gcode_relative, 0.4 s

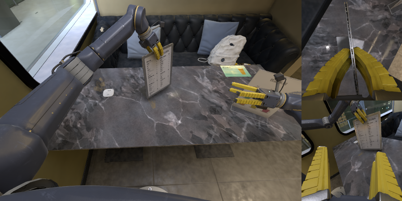R 550 -295 294, 24 97 -7, 87 -25 -43, 110. L 775 53 297, 22 -43 -88, -70 -69 16, 0. Camera 96 10 729, 63 8 -77, 13 -99 0

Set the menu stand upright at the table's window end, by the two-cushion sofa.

T2 G91 G1 X0.1 Y4.1 Z0.1 A0.0 B0.0 C0.7 S0.0
